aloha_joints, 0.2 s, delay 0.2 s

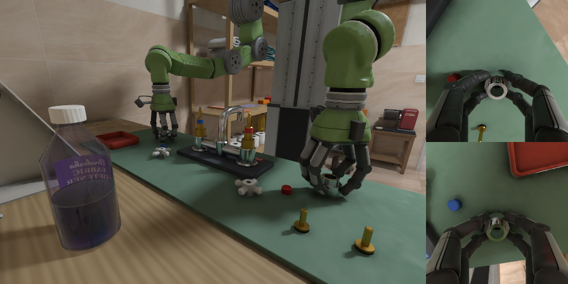R joints 9 -22 79 38 141 117 -127, 482 -261 28, 0 0 -100, -20 -98 0, 24, tips 20 -20 145, 18 20 146, -18 19 146, -18 -20 146. L joints 10 -14 61 55 135 127 79, 487 269 28, 0 0 -100, -69 72 0, 23, tips 20 19 146, 18 -20 146, -18 -20 146, -18 20 146. Torso joints 818. Base. Camera 911 328 228, -73 -62 -30, -65 76 0
[0.175, -0.253, 1.072, 0.957, 2.350, 2.222, 1.373, 0.19, 0.020, 0.019, 0.146, 0.018, -0.020, 0.146, -0.018, -0.020, 0.146, -0.018, 0.020, 0.146, 0.158, -0.381, 1.380, 0.665, 2.454, 2.047, -2.213, 0.19, 0.020, -0.020, 0.145, 0.018, 0.020, 0.146, -0.018, 0.019, 0.146, -0.018, -0.020, 0.146, 0.818, 0.000, 0.000, 0.000]

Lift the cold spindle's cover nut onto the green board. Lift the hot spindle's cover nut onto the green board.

[0.176, -0.253, 1.071, 0.956, 2.351, 2.221, 1.372, 0.31, 0.019, 0.028, 0.146, 0.018, -0.029, 0.146, -0.018, -0.028, 0.146, -0.018, 0.028, 0.146, 0.158, -0.384, 1.380, 0.667, 2.455, 2.046, -2.212, 0.26, 0.019, -0.025, 0.144, 0.018, 0.025, 0.146, -0.018, 0.024, 0.145, -0.018, -0.024, 0.145, 0.818, 0.000, 0.000, 0.000]
